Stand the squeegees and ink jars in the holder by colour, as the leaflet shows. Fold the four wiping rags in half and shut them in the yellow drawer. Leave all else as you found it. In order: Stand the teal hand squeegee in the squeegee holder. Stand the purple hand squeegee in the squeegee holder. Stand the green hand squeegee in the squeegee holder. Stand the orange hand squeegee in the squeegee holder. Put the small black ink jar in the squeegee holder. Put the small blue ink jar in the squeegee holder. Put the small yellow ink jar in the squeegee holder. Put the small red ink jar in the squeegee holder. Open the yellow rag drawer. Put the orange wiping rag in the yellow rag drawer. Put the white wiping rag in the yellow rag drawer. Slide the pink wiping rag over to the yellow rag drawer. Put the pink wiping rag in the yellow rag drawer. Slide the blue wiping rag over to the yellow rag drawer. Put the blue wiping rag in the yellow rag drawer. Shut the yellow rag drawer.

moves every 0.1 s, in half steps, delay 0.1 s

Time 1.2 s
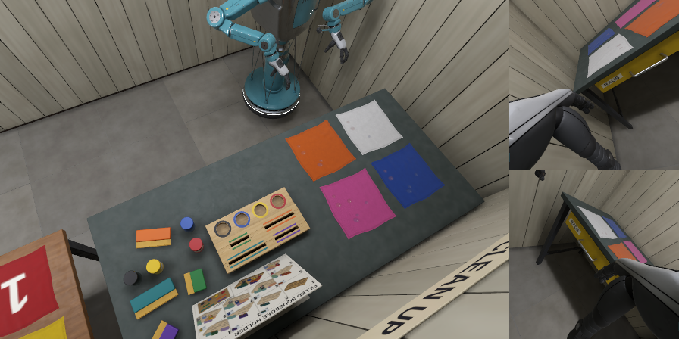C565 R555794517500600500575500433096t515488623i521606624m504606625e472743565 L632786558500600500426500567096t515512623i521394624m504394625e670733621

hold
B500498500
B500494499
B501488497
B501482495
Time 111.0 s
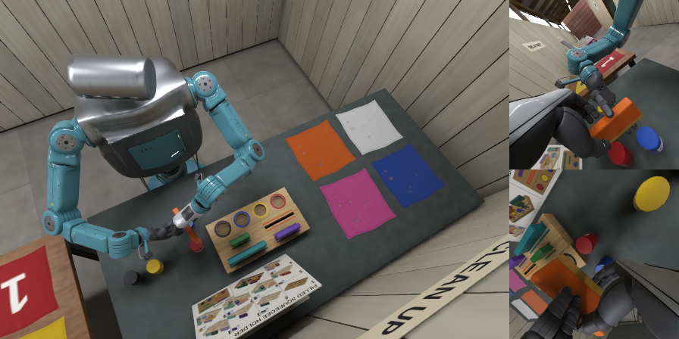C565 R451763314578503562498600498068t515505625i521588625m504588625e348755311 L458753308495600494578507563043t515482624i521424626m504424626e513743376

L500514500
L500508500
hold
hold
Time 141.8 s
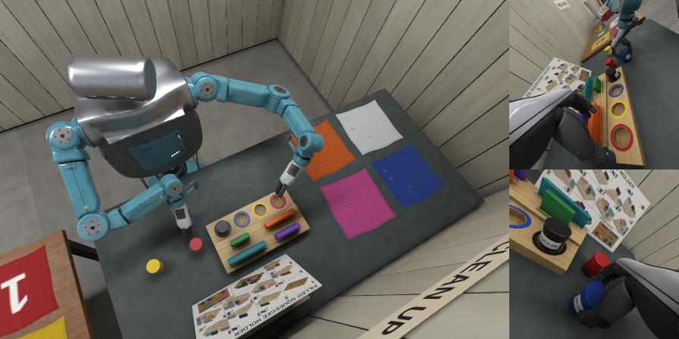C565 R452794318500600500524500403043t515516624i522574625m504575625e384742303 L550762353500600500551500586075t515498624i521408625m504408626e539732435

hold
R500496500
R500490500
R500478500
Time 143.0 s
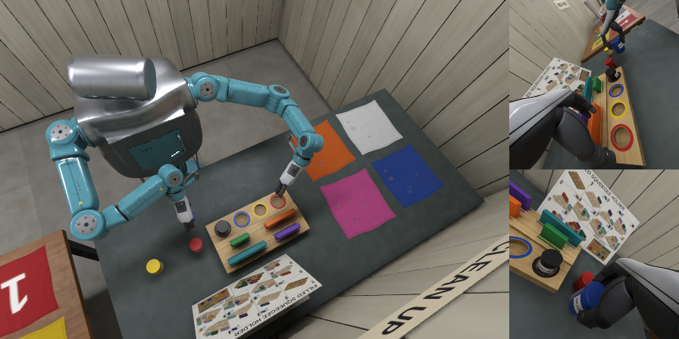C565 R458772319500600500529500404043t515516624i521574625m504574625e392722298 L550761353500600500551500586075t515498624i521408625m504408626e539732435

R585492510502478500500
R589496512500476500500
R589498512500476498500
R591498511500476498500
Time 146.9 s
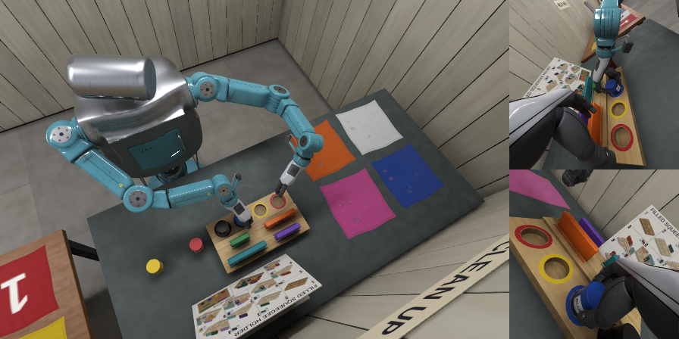C565 R508790325500600500568500427043t514516624i521574625m504574625e420733325 L550762353500600500551500586075t515498624i521408625m504408626e539732435

R500506500t502516497
R500506500
R500506500
R500500500
hold
R500500500
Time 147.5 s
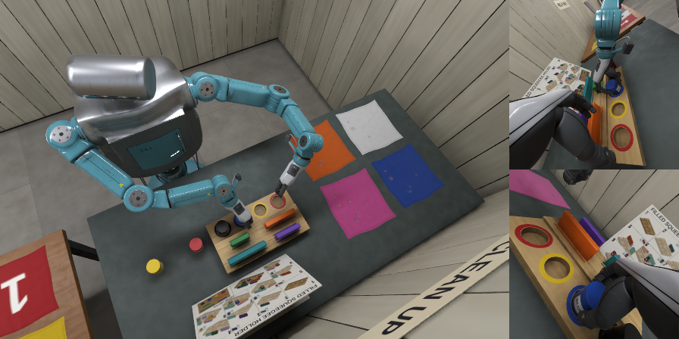C565 R508791325500600500568500427043t515515624i521573625m504574625e420733325 L549762353500600500551500586075t515498624i521408625m504408626e539732435

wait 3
Rt501510499i500494499m500496499
Rt500502500i500499500m500499500
Rt500499500i500501500m500501500
Rt500499500i500502500m500502500
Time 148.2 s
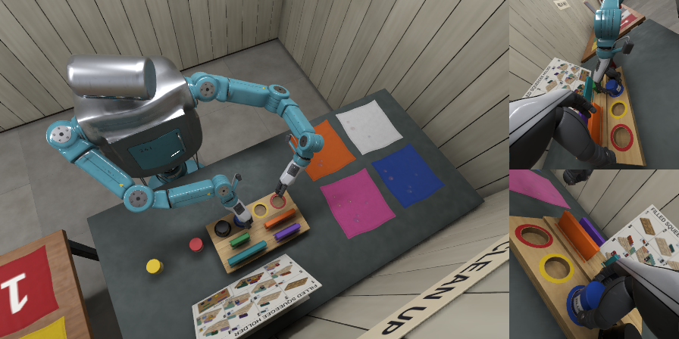C565 R508791325500600500568500427044t515515624i521574625m504574625e420733325 L550762353500600500551500586075t515498624i521408625m504408626e539732435

Rt500499500i500502500m500503500
Rt500498500i500503500m500503500
Rt500493500i500508500m500509500
Ri500509500m500509500
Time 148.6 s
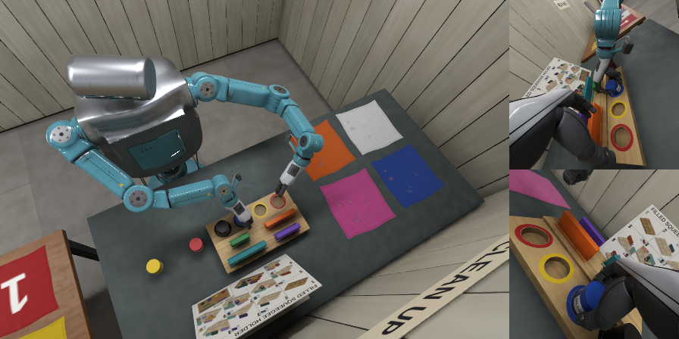C565 R508791325500600500568500427050t515512624i521577625m504577625e420733325 L550762353500600500551500586075t515498624i521408625m504408626e539732435

Rt500497500
hold
hold
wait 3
R500496500
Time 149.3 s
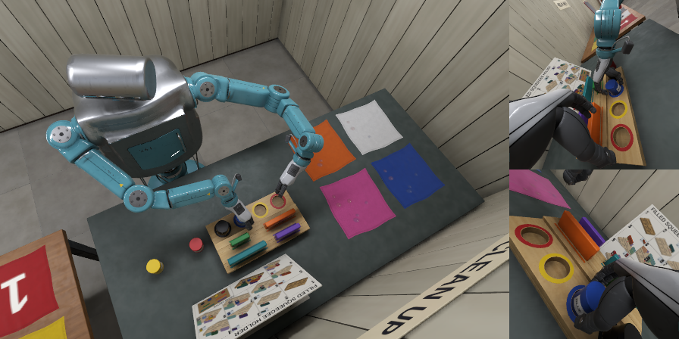C565 R508791325500600500568500427063t515508624i521585625m504586625e420733325 L550762353500600500551500586075t515498624i521408625m504408626e539732435

R500488500
R500474500
R498464500t500499500i500502500m500501500
R493456497
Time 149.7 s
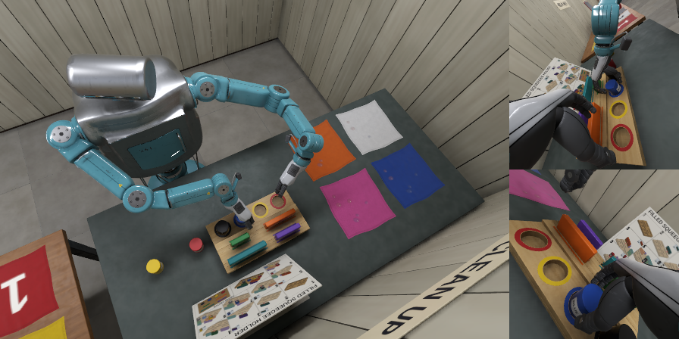C565 R508787325500600500568500427063t515508624i521585625m504586625e420732324 L550762353500600500551500586075t515498624i521408625m504408626e539732435

R487452494t500498500i500502500m500502500
R470458491i500502500 L493500495
R453468483t500498500i500502500m500502500 L484500490
R435480476500502502500t500498500i500502500m500502500e449494448 L466502479500502500500
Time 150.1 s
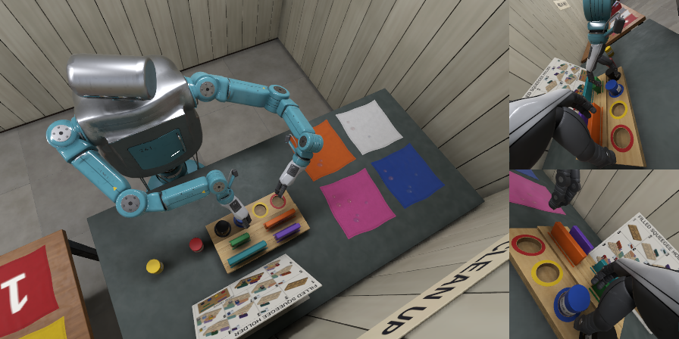C565 R504778324500600500568500427066t515506624i521587625m504587625e418729319 L549762352500600500552500586075t515498624i521408625m504408626e539732435

R424486472t500498500i500502500m500502500e438496445 L450502470
R418490471t500497500i500502500m500503500e430500447 L435502460500504500500
R414492470500502500500i500502500e427502449 L424502456500504500500i500501500
R414492470t500497500i500503500m500503500e424500456 L419504452500504500500t501499500m500501500
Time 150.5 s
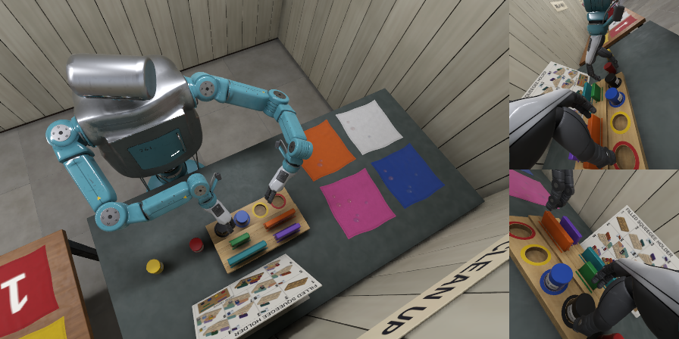C565 R487775318500600500568500426071t515504624i521590625m504590625e405728308 L537762345500600500553500585075t515498624i521408625m504408626e539734431

R416490469e423498462 L419504450500504500500
R416490469t500498500i500503500m501502500e422496466 L419502450500504500500
R414492470500502502500t500498500m501502500e418496469 L419502450500504500500
R416492469t500497500i500502500m500503500e417494475 L419502450498504500500
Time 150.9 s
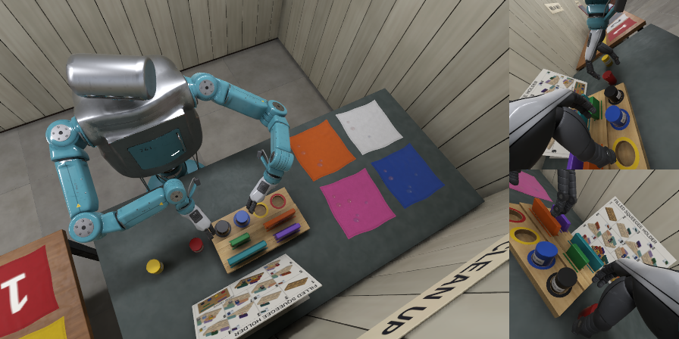C565 R469773311501600500567500426077t515501624i521593625m504593625e388728299 L520763335500600500556499583073t515497624i521409625m504409626e537739421

R416490469i500502500e414492480 L419502450498504500500
R416490469t500497500i500502500m500503500e413490486 L419502450500504500500
R416492469i500503500e409488491 L419504450500504502500i500501500
R416492469500502500500t500498500m500502500e408486497 L419504450500504502500t500499500
